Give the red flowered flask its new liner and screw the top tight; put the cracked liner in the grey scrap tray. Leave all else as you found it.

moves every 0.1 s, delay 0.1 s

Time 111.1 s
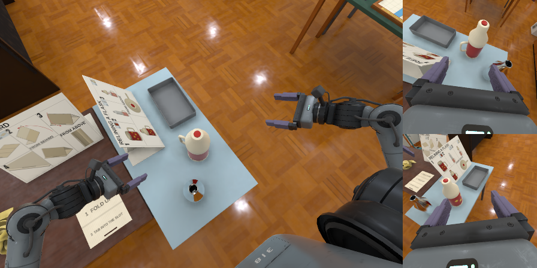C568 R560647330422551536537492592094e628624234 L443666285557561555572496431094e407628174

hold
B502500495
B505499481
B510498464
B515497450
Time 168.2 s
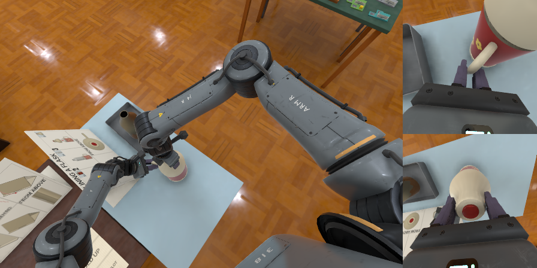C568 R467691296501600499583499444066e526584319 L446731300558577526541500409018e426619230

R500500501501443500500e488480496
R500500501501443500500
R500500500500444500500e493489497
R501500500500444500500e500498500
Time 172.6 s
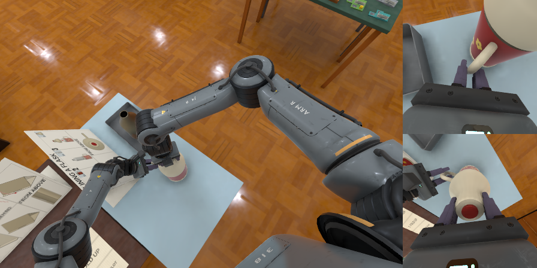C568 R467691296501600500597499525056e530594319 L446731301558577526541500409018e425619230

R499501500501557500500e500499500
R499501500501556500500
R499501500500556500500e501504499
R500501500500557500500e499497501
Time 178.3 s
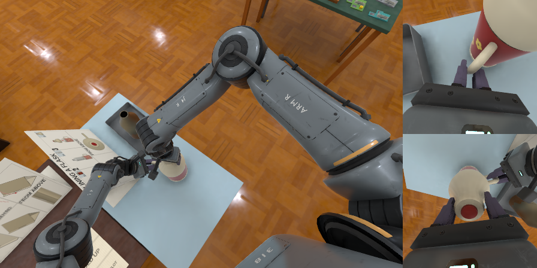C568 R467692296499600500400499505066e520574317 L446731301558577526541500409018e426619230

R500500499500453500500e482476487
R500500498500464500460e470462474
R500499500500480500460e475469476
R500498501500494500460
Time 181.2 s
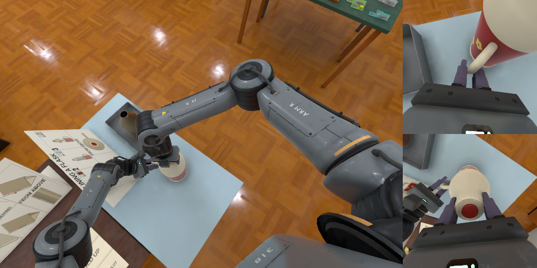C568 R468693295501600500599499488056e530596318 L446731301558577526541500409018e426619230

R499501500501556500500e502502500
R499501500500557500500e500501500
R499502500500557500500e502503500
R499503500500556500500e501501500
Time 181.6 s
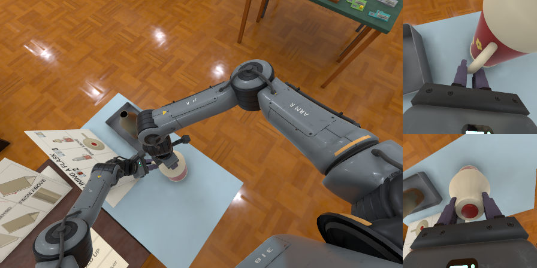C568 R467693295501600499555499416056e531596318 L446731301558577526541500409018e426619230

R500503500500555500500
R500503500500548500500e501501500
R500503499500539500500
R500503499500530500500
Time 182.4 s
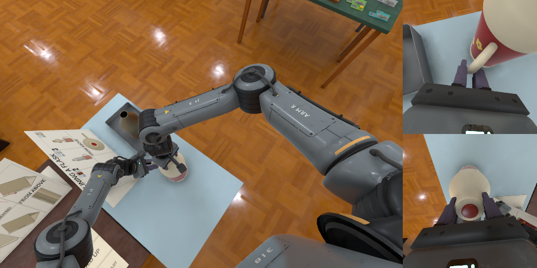C568 R467693295499600499444499417056e533599318 L446731301558577526541500409018e426619231

hold
hold
hold
R501504502501503499514 L501501497500500500521
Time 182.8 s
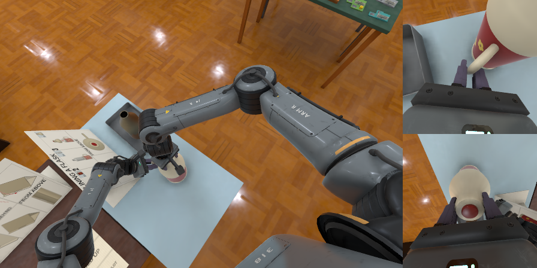C568 R467693295499600499439498421056e533600318 L446731301558577526541500409018e426619231

hold
hold
hold
L499499501
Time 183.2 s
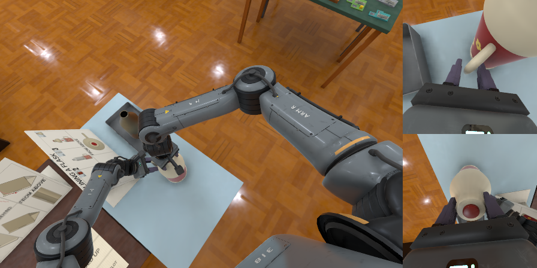C568 R467693295499600499438499422068e533600318 L446731300558577526541499409039e426619231

hold
R500494500500497500524e497490503 L496496499
R500482500500489500500e494473508 L490489496
R500469501500481501500e496463512 L482477493500500500522
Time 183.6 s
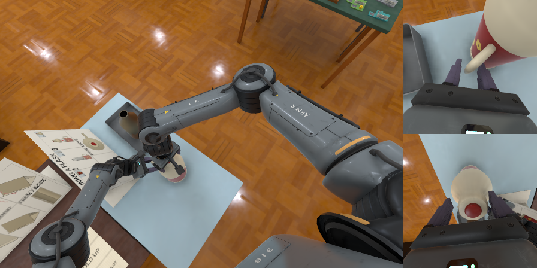C568 R467692295500600499440499420091e532599318 L445729300558577526541500409039e424618230

R503460501500475502500e503460514 L475465490
R512461502500475507500e524467519 L475456489
R526472505500480515500 L481452491
R539481508499486521500 L489457494
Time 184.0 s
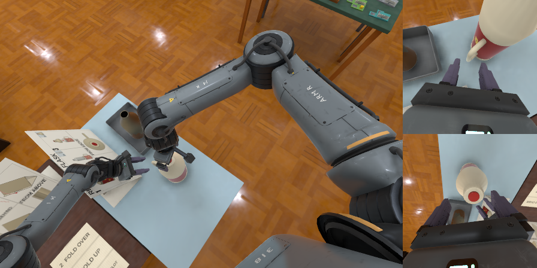C568 R471676296491600499472496404094e536583325 L435713296557578526541500409053e407606223

R542484507498489524500 L495469497
R540485506497491524500 L497479498
R534487506498492520500 L498488498
R527490505499494516500
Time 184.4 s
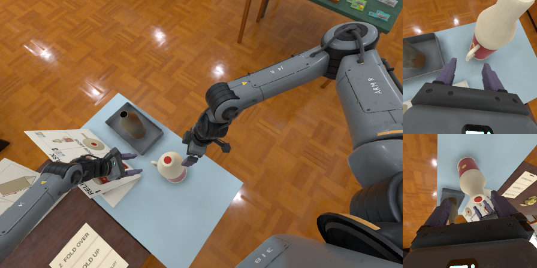C568 R488669299459591492491488401094e579582330 L432700294558577526541500409061e397595218

R516494503499496511500
hold
hold
R499500501
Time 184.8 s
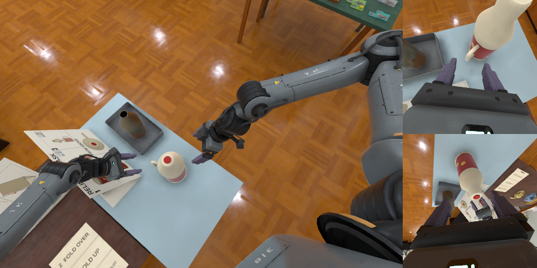C568 R494666300448585489498486401094e599581324 L432700294558577526541500409061e397595217

hold
hold
hold
hold
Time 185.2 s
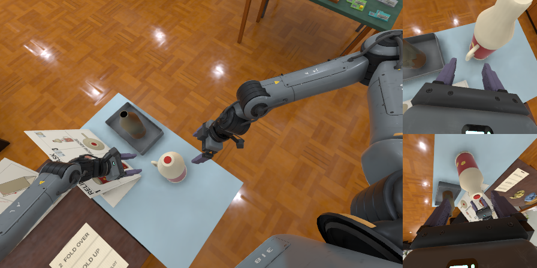C568 R494666300448585489498486401094e599581324 L432700294558577526541500409061e397595217

hold
hold
hold
hold
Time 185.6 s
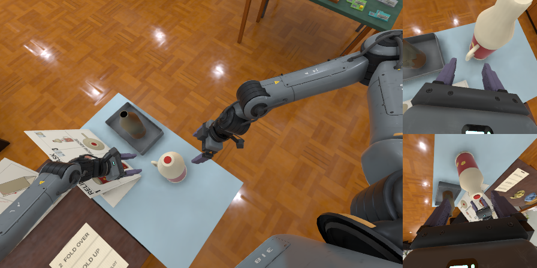C568 R494666300448585489497486401094e599581324 L432700294558577526541500409061e397595217

hold
hold
hold
hold
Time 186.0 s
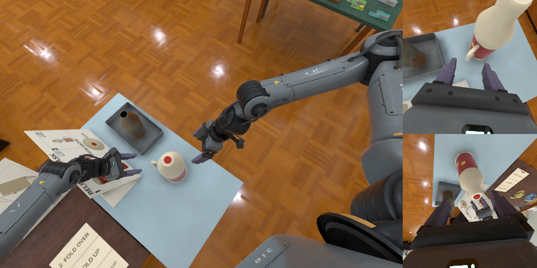C568 R494666300448585489497486401094e599581324 L432700294558577526541500409061e397595217

done
